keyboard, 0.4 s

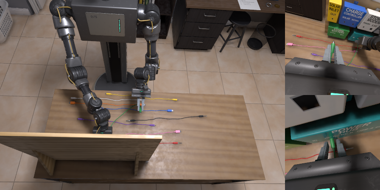R -160 1201 269, 0 82 -58, -100 0 0, 26. L 58 1051 448, -1 57 -82, -100 0 1, 12. Base. Camera 1261, 6 89 46, 100 -7 0

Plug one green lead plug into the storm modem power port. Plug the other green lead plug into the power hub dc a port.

R> a12 r22 w17 k1 L> a20 f3 s14 i1 q2 x12
